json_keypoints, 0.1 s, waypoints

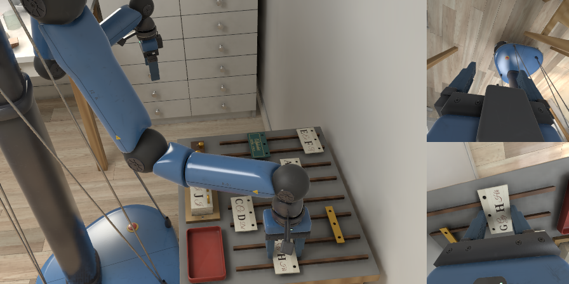R 427 -489 21, -1 0 -100, -97 25 1, 54. L 281 280 90, 0 0 -100, 0 -100 0, 94. Base. Camera 143 -1017 880, 19 73 -66, 95 -29 -5
{"right": {"points": [428.0, -488.8, 141.3, 463.1, -497.8, 21.1, 391.7, -479.6, 21.5]}, "left": {"points": [281.1, 280.0, 210.2, 281.1, 223.0, 90.2, 281.1, 337.0, 90.3]}, "base": [0.0, 0.0, 0.000]}

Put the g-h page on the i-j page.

{"right": {"points": [426.0, -486.4, 155.0, 459.7, -495.0, 34.8, 391.2, -477.6, 35.1]}, "left": {"points": [281.6, 279.5, 210.6, 281.6, 222.5, 90.6, 281.6, 336.5, 90.6]}, "base": [0.4, -0.2, 0.000]}
